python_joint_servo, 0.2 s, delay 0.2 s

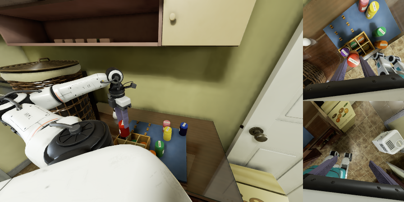R joints 151 52 -111 118 -45 99 -117, 303 -218 392, 0 0 -100, 0 -100 0, 128. L joints 92 133 -78 127 -83 101 -163, 146 531 212, 1 1 -100, 38 -93 0, 49. Torso joints 361. Base. Head 65 29. Camera 108 83 582, 37 79 -48, 91 -42 0
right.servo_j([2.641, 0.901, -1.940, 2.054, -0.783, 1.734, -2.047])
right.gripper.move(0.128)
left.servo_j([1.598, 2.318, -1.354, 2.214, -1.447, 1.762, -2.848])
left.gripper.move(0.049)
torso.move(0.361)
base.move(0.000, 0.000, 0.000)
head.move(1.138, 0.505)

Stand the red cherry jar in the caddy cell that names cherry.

right.servo_j([2.640, 0.905, -1.942, 2.060, -0.787, 1.730, -2.046])
left.servo_j([1.640, 2.497, -1.487, 2.262, -1.537, 1.699, -2.989])
left.gripper.move(0.040)
torso.move(0.363)
head.move(1.135, 0.505)
